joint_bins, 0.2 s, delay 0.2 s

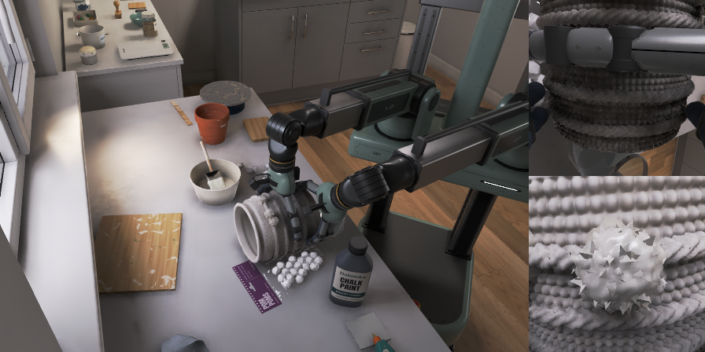R joints 22 100 126 3 -97 109, 564 -364 105, 6 4 -100, -65 -76 -7, 126, tips 0 -91 135, 12 93 134, -12 93 134. L joints -30 96 244 39 -92 85, 554 -299 133, -28 -57 -78, -52 -59 62, 117, tips 0 67 146, 12 -67 147, -12 -67 147. Torso joints 488. Camera 1303 -96 853, -72 -30 -62, -41 91 3

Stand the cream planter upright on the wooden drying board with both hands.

128 128 128 128 128 128 255 128 132 131 128 126 130 128 126 130 128 128 128 128 128 128 217 128 127 128 128 130 128 128 130 128 128
